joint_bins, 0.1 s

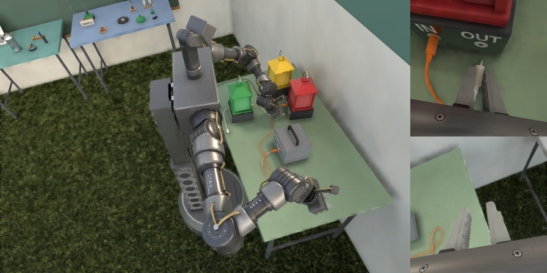R joints 43 95 -28 126 -68 -8 -57, 455 -522 407, 62 2 -79, 0 -100 -2, 23. L joints 55 30 -95 99 -50 -67 -46, 523 206 45, 58 13 -81, -2 -98 -17, 11. Torso joints 870. Base. Camera 106 -873 1374, -5 60 -80, 99 -9 -13

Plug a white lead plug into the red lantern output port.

128 128 128 128 128 128 128 54 131 128 126 125 133 132 123 0 128 128 128 128
